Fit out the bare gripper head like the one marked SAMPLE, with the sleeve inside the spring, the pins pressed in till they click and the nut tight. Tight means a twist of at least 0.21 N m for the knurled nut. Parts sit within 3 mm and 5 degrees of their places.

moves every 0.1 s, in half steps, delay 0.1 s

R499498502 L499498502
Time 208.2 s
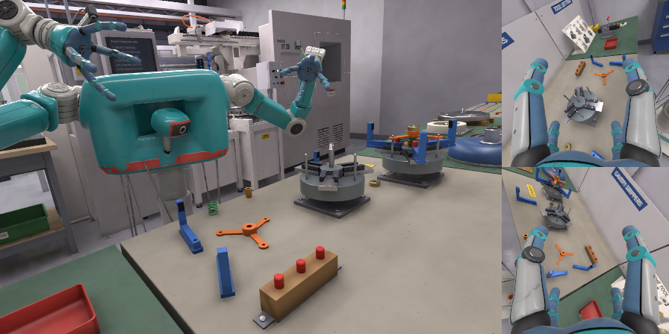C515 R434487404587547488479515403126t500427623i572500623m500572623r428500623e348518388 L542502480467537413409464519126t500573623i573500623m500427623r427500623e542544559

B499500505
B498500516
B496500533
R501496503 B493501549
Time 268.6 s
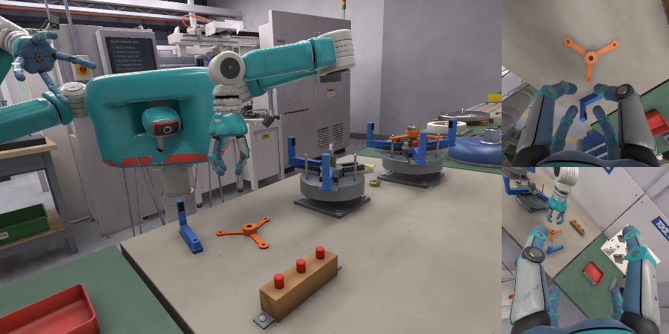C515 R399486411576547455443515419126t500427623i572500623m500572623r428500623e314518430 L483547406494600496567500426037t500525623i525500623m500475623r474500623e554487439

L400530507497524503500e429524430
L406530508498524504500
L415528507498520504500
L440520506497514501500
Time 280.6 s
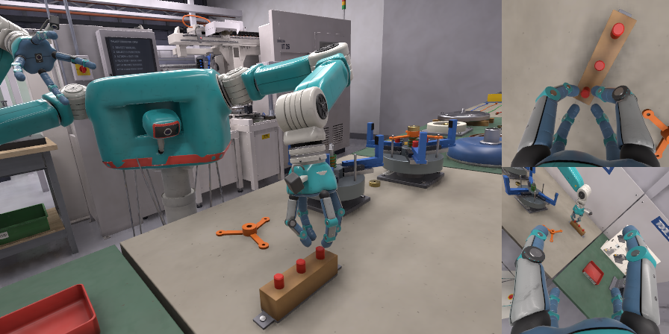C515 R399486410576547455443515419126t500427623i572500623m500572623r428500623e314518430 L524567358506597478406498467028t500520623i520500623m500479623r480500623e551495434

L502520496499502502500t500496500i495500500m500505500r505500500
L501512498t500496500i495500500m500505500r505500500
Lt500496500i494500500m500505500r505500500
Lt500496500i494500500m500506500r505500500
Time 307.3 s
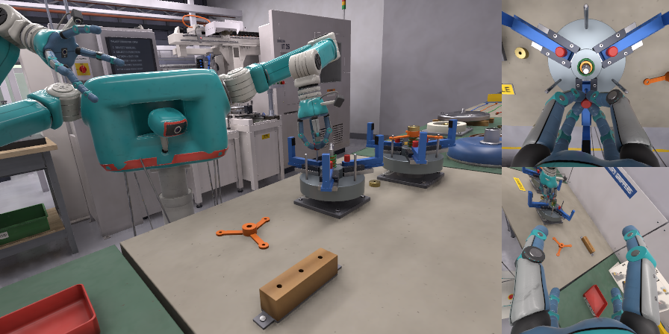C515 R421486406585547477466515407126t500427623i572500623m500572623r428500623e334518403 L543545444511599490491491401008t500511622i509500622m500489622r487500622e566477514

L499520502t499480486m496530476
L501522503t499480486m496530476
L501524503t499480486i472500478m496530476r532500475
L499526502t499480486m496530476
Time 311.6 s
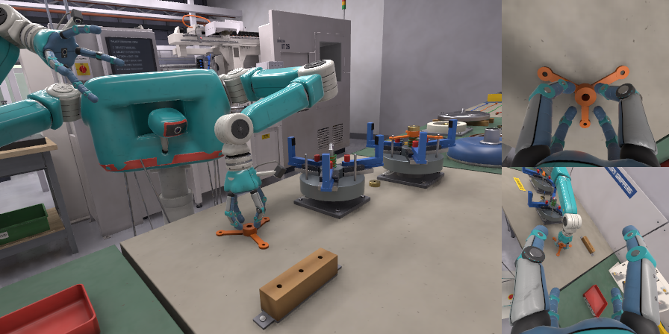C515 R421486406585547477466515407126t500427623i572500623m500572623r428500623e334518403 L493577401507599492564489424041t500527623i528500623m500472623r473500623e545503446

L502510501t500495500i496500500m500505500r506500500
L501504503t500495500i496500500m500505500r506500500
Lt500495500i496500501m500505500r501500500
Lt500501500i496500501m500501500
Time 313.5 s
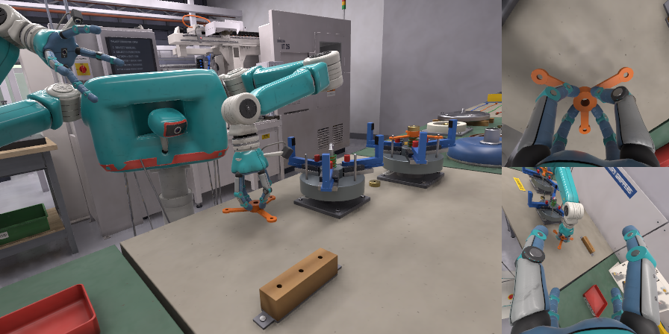C515 R421486406585547477466515407126t500427623i572500623m500572623r428500623e334518403 L500565404508599491566488426027t500520623i520500623m500479623r480500623e550497451

L553410533502492501500e533446557
L551412532502494501500r526499486e530450560
L553414533502494501500
L555416534500492500500
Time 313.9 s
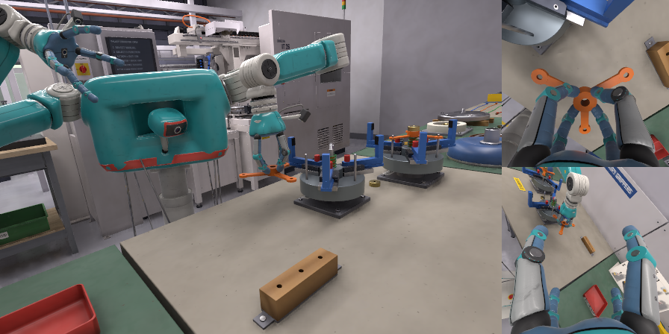C515 R421487406585547477466515407126t500427623i572500623m500572623r428500623e334518403 L510549411507599493570490429027t500519623i520500623m500479623r480500623e558486464

L560426538500492500500
L568448544502492501500
L579470549502490501500
L586488552502488501500i476499487m501527485r526499486
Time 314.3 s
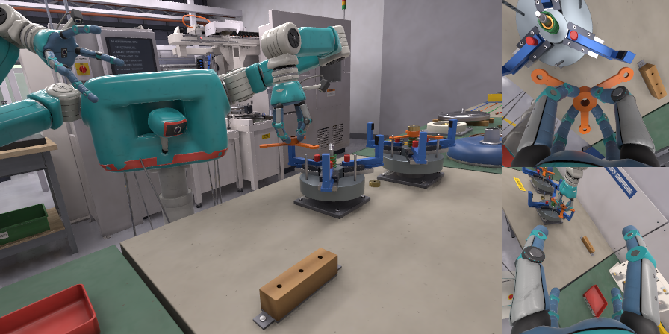C515 R421486406585547477466515407126t500427623i572500623m500572623r428500623e334518403 L526533420507600494575490434027t500519623i520500623m500479623r480500623e563479480

L587498555502488501500
L584502552502490501500i476499487m501527485r526499486
L576504546502490501500i476499487m501527485r525499486
L553506533i476499487m501527485r526499485
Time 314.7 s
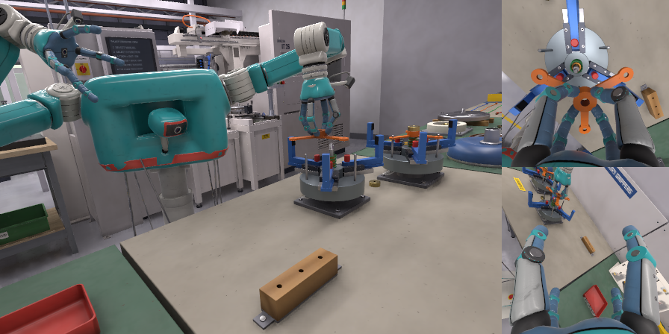C515 R421486406585547477466515407126t500427623i572500623m500572623r428500623e334518403 L542533430506600495579492440027t500519623i520500623m500479623r480500623e567478499

L530504520500496500500i476499487m501527485r526499485
L511500509i476499487m501527485r526499485
L503498503i476499487m501527485r525499486
L499498502501500498500i476498487m501527485r525499485
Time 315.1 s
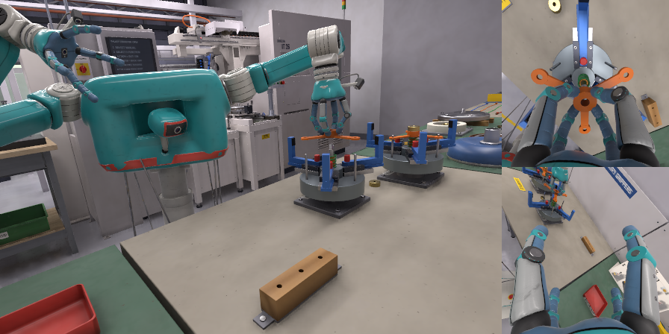C515 R421486406585547477466515407126t500427623i572500623m500572623r428500623e334518403 L550534435506600496582492443027t500519623i520500623m500479623r480500623e567478507

Li476498487m501527485r526498485
Li476498487m501527485r526498485
L500502500i476498487m501527485r525498486
L500506500498500499500i476498487m501527485r525498486
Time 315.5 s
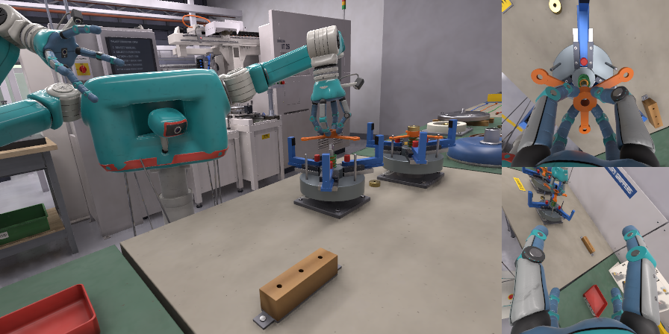C515 R421486406585547477466515407126t500427623i572500623m500572623r428500623e334518403 L550534435507600496582492443027t500519623i520500623m500479623r480500623e567478507

L500510500i476498488m502527485r525498486
L500512500496500498500i476498488m502527485r525498486
L500516500i476498488m502527485r525498486
L501518503i476498487m502527485r525498486
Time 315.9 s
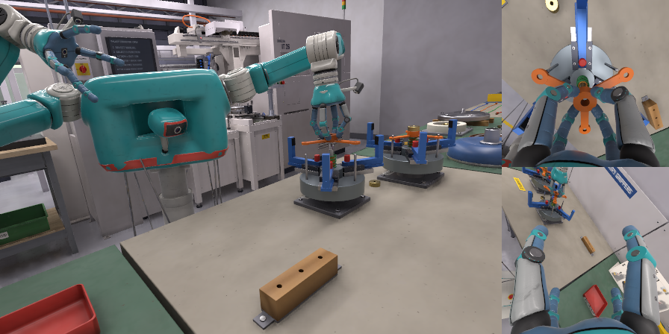C515 R421486406585547477466515407126t500427623i572500623m500572623r428500623e334518403 L550537435508600494582491443027t500519623i520500623m500479623r480500623e567478507

L499518502i476498487m502527485r525498486
L499516502i476498487m502527485r525498486
L499514502i476498487m502527485r525498486
L499512502i476498487m502527485r525498486
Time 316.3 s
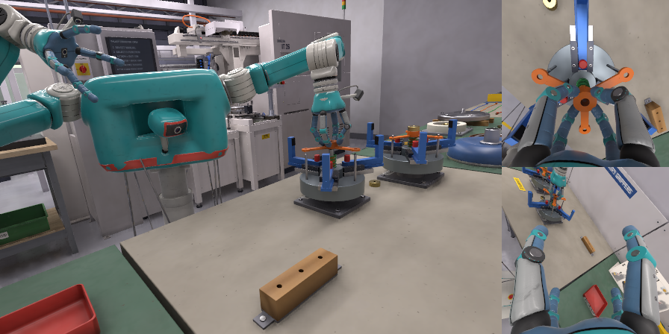C515 R421486406585547477466515407126t500427623i572500623m500572623r428500623e334518403 L551542435508600494582490443027t500519623i520500623m500479623r480500623e567479507

L499512502i476498487m502527485r525498486
L499512502i476498487m502527485r525498486
L500512500i476498487m502527485r525498486
L500510500i476497487m502527485r525498486
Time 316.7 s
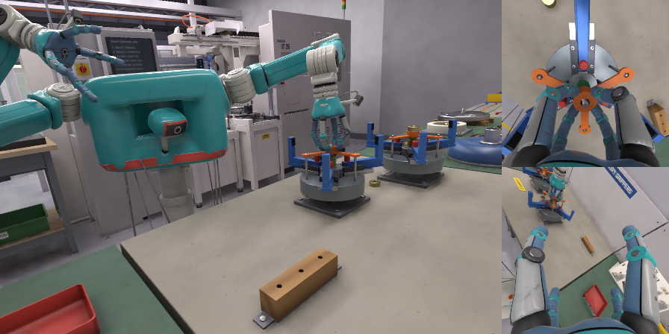C515 R421486406585547477466515407126t500427623i572500623m500572623r428500623e334518403 L550545435508600494582490443027t500519623i520500623m500479623r480500623e567480506

L499506502i476497487m502527485r525497486
L499500502t500481489i476497487m502527485r525497485
Li476497487m502527485r525497486
Li476497487m502527485r525497486
Lt500485493i481498491m502521490r520498490
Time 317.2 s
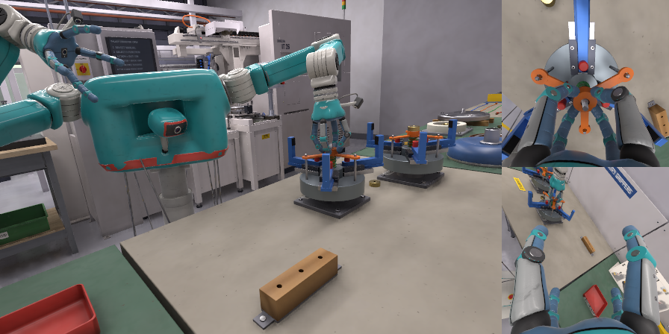C515 R421486406585547477466515407126t500427623i572500623m500572623r428500623e334518403 L550546435508600494582490443028t500520623i521500623m500478623r479500623e567480506

Lt500495498i493499498m501508497r507499497
L499498502t500501500i501500500m500499500r499500500
L499496502t500502500i502500500m500498500r498500500
L499494502t500503500i503500500m500497500r497500500
L499482502t500504500i504500500m500496500r497500500
L501470503t500508500i508500500m500492500r492500500
L505454504500496500500m500494500
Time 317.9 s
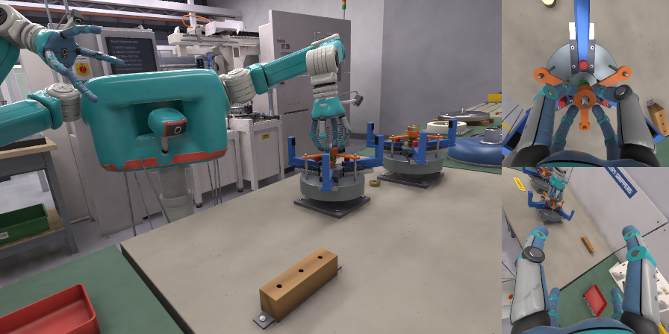C515 R421486406585547477466515407126t500427623i572500623m500572623r428500623e334518403 L550544435508600494582490443036t500524623i524500623m500475623r476500623e567480506

L508446506500490500500
L517456512499480502500t500502500
L525474518498472504500
L530488520498468504500
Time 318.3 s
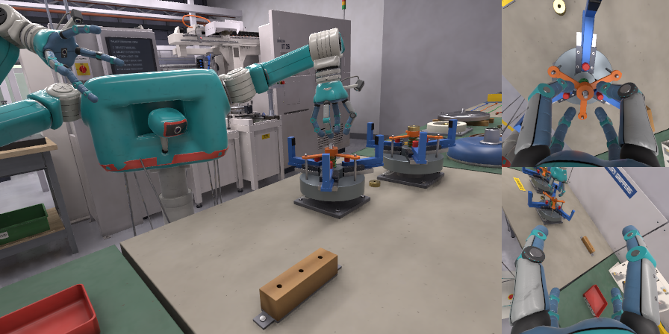C515 R421486406585547477466515407126t500427623i572500623m500572623r428500623e334518403 L553535437507600494587491452047t500530623i530500623m500470623r469500623e567478509

L532496521500464504500
L532498521500462504500
L532496521499464502500
L533496524499464502500
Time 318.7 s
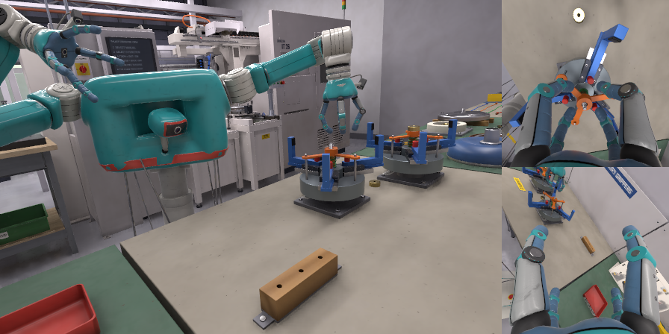C515 R421486406585547477466515407126t500427623i572500623m500572623r428500623e334518403 L560534441506600496597493478047t500531623i531500623m500470623r469500623e566477514

L533496524498462504500
L534498522498462504500
L534498522501464503500
L531498523501464503500
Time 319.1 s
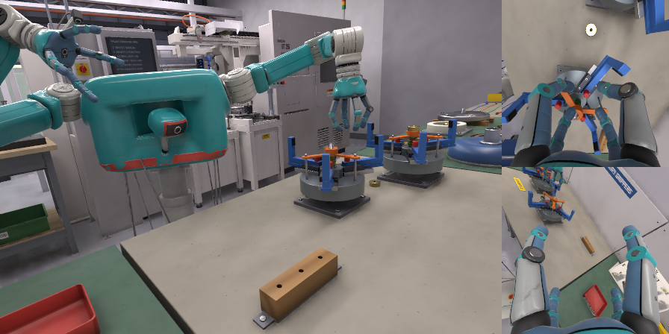C515 R421486406585547477466515407126t500427623i572500623m500572623r428500623e334518403 L568534446504600496600496506047t500531623i531500623m500470623r469500623e565476519

L531496523501464503500
L533496524499464502500
L532498521499464502500
L532498521501464503500
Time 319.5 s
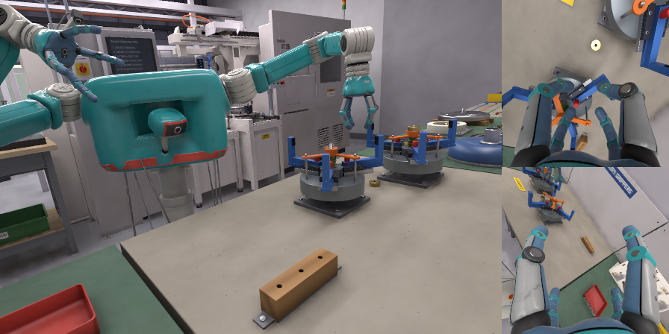C515 R421486406585547477466515407126t500427623i572500623m500572623r428500623e334518403 L575534450503600498594498534047t500531623i531500623m500470623r469500623e563475523

L534498522501464503500
L534500522501462503500e499506511
L531502523501462503500
L532508521499464502500
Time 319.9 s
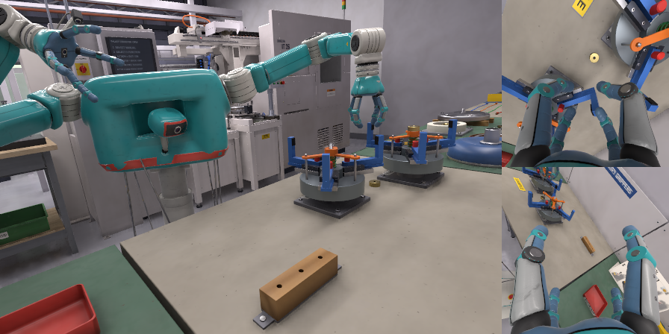C515 R421486406585547477466515407126t500427623i572500623m500572623r428500623e334518403 L581534455502600499583499556048t500531623i531500623m500470623r469500623e563475525

L532516521500464500500
L530526520502466501500
L527538519502472501500
L517560512502482501500
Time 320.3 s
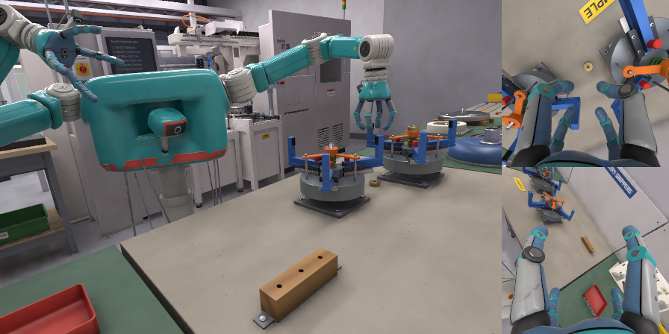C515 R421486406585547477466515407126t500427623i572500623m500572623r428500623e334518403 L589539459500600500562500578048t500531623i531500623m500470623r469500623e563476526

L507580508500490500500
L503594503
L501598503
L499594502
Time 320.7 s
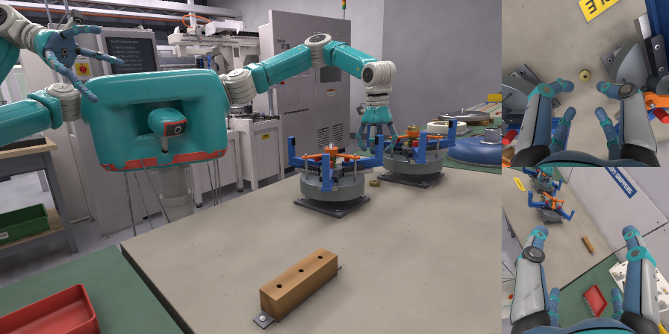C515 R421486406585547477466515407126t500427623i572500623m500572623r428500623e334518403 L591558461500600500557500582048t500531623i531500623m500470623r469500623e564477523

L500580500
L500556500
L499530502
L499510502
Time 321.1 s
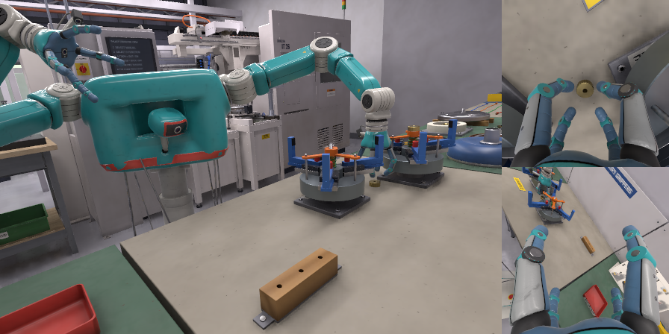C515 R421486406585547477466515407126t500427623i572500623m500572623r428500623e334518403 L591573460500600500557500582048t500531623i531500623m500470623r469500623e567481517

hold
hold
L500508500t500495500i495500500m500505500r505500500
L498518499m500506500
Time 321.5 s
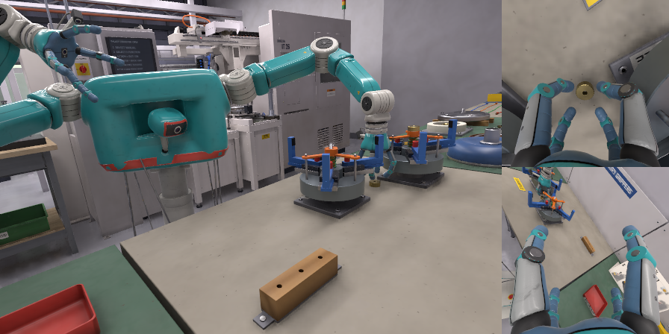C515 R421486406585547477466515407126t500427623i572500623m500572623r428500623e334518403 L591575461500600500557500582047t500530623i531500623m500470623r469500623e567481516

L498524499500498500500t500495500i495500500r505500500
L499524502t500495500i495500500m500506500r506500500
L499518502t500495500i495500500m500506500r506500500
L499510502t500495500i495500500m500506500r506500500
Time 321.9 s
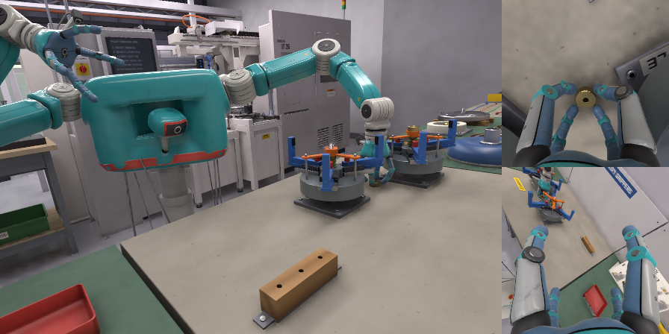C515 R421486406585547477466515407126t500427623i572500623m500572623r428500623e334518403 L591581460500600500556500583034t500524623i525500623m500476624r476500623e568483514

Lt500495500i494500500m500506500r506500500
Lt500495500i494500500m500501500r501500500
Lt500500499i494500499m500500499
L500500500t500495497i494500497m500509496r508500496
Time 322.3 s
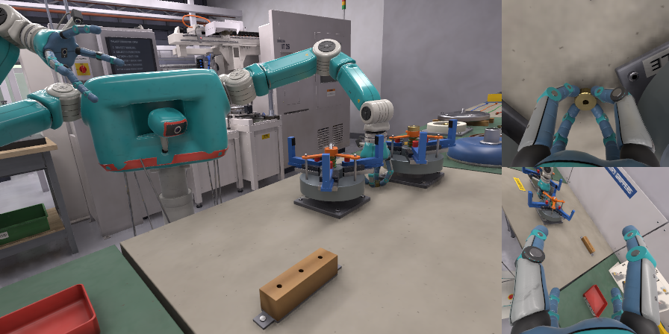C515 R421486406585547477466515407126t500427623i572500623m500572623r428500623e334518403 L591581460500600500556500583028t500520624i520500624m500479624r478500624e568484513

Lt500489494i486500492m500519491r519500491
Lt500486493i482500490m500522489r522500489
L499496502m500521490r520500490
L499488502t500487494
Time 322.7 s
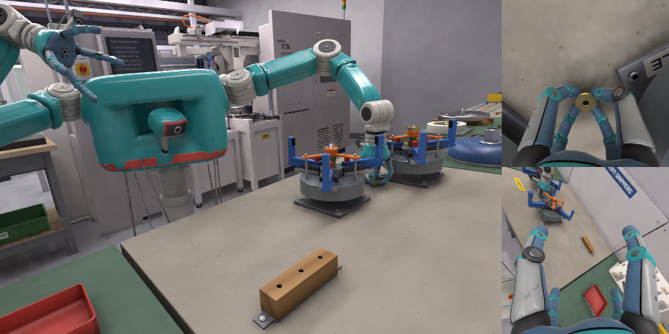C515 R421486406585547477466515407126t500427623i572500623m500572623r428500623e334518403 L591582460500600500556500583025t500519622i518500623m500481623r480500623e568484513

L502478501
L500456500
L499432502
L499414502t500485494i480500490m500522489r522500489
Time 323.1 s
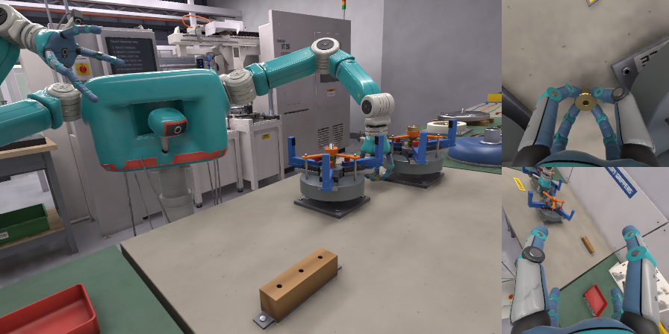C515 R421486406585547477466515407126t500427623i572500623m500572623r428500623e334518403 L591575460500600500556500583025t500519622i518500623m500481623r480500623e567482515

L500404500t500484492i478500488m500525487r524500487
L498400499t500482491i476500486m499527485r527500485
L495400498499502502500
L483404490499504502500r526500485e493494521
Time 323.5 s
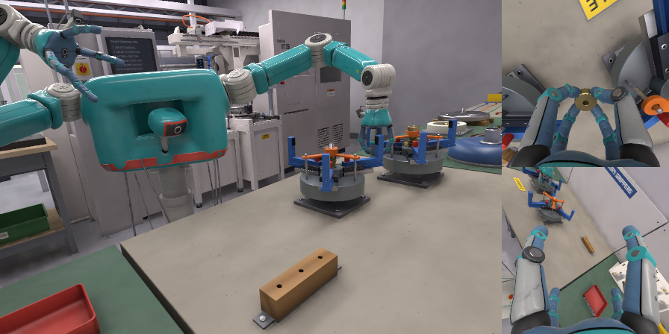C515 R421486406585547477466515407126t500427623i572500623m500572623r428500623e334518403 L590554460500600500557500582024t500519623i518500623m500481623r481500623e564477522

L471412482500506500500
L452426469500510500500
L436444462502514501500
L424464454502518501500
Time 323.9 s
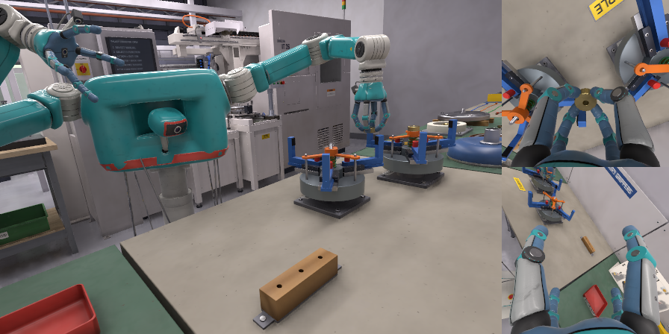C515 R421486406585547477466515407126t500427623i572500623m500572623r428500623e334518403 L582537455500600500562500579024t500519623i518500622m500481623r481500623e563476525

L419482450500518500500
L417494447500518500500
L416500448500520500500
L420504453500520500500
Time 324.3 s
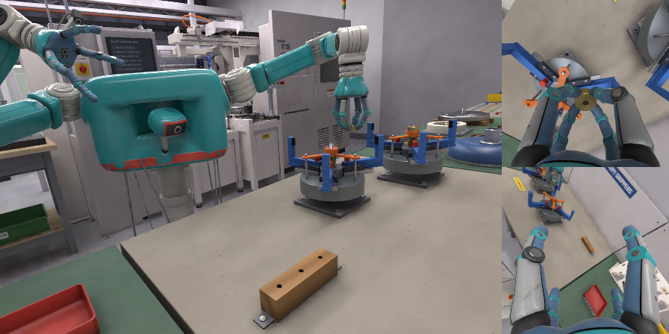C515 R421486406585547477466515407126t500427623i572500623m500572623r428500623e334518403 L564534444501600500572499569024t500519623i518500622m500481623r481500623e565476517

L430504457500516500500
L448504470500510500500
L469502481497506501500
L487500494497504501500
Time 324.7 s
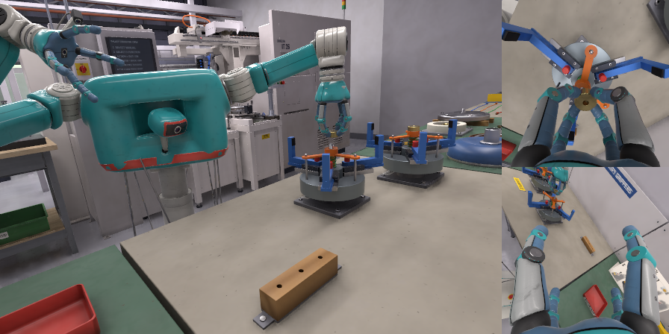C515 R421487406585547477466515407126t500427623i572500623m500572623r428500623e334518403 L551535436501600501579499561024t500519623i518500622m500481623r481500623e567478506

L497498501
hold
hold
L500502500
L500506500502500501500
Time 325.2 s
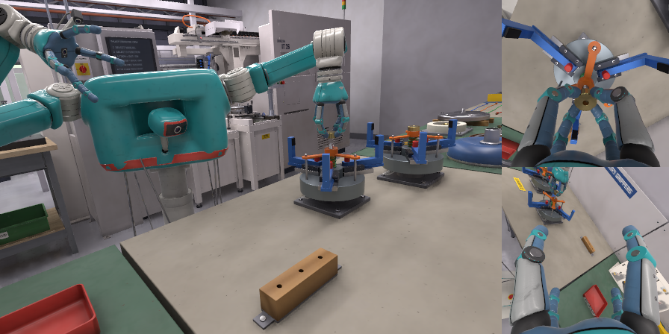C515 R421486406585547477466515407126t500427623i572500623m500572623r428500623e334518403 L550536435501600500580500560024t500519623i518500622m500481623r481500623e567478505

L499510502
L499512502
L499510502
L499508502
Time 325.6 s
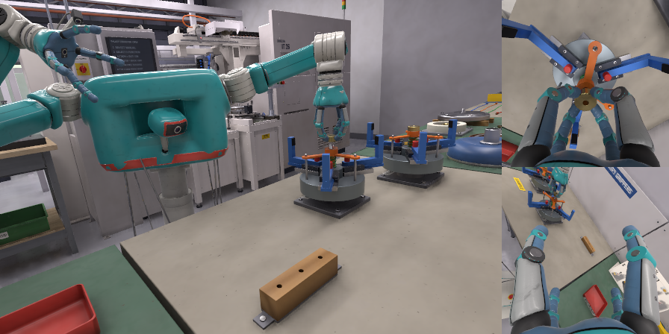C515 R421486406585547477466515407126t500427623i572500623m500572623r428500623e334518403 L550538435500600501580499560024t500519623i518500622m500481623r481500623e567479505

L500508500t500482490m499527484
L500508500m499527484
L499508502m499527484
L499506502500506500500m499527484
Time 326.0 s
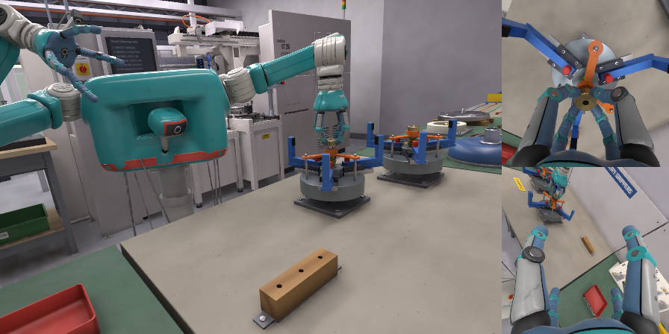C515 R421486406585547477466515407126t500427623i572500623m500572623r428500623e334518403 L550540435500600501580499560024t500519623i518500622m500481623r481500623e567479504

L499502502500544500500m499527484
L499498502500582500500m499527484
L500498500500598500500m499527484
L500500500500602500500m499527484
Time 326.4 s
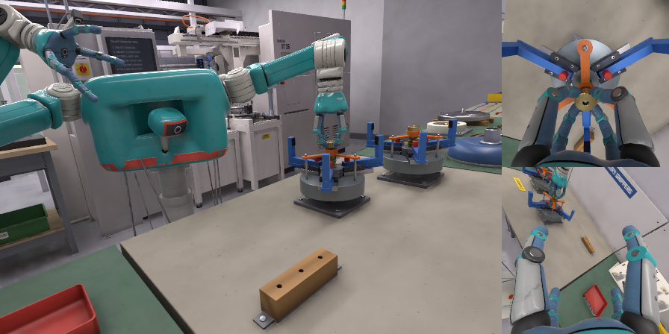C515 R421486406585547477466515407126t500427623i572500623m500572623r428500623e334518403 L550542435501600500595499532024t500519623i518500622m500481623r481500623e567480504

L499498502500604500500m499527484e498496499
L499498502500602500500m499527484
L497500501502602501500m499527484
L497500501502602501500m498527484
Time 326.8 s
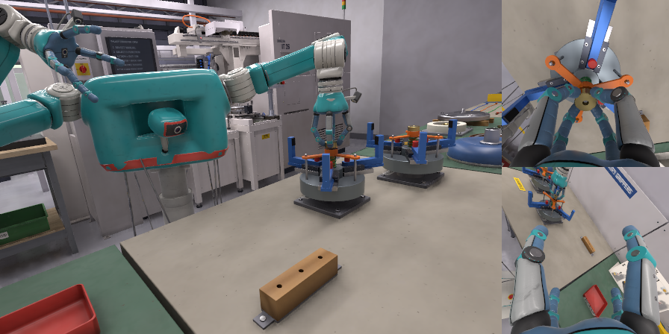C515 R421487406585547477466515407126t500427623i572500623m500572623r428500623e334518403 L550542435501600500590499456024t500519623i518500623m500481623r481500623e567479505

L497498501500604500500m498526484
L497498501500604500500m498526485r526500486
L497500501500604500500m498526485
L497500501502604501500m498527485
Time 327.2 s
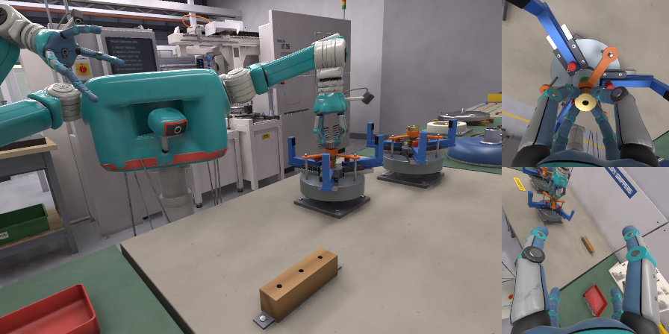C515 R421486406585547477466515407126t500427623i572500623m500572623r428500623e334518403 L550542435501600500534500406024t500519623i518500623m500481623r481500623e567480504

L497498501502602501500m498527485
L499500502500602500500m498527485
L498500504500604500500m498527484e498496499
L498498504500604500500m498527484
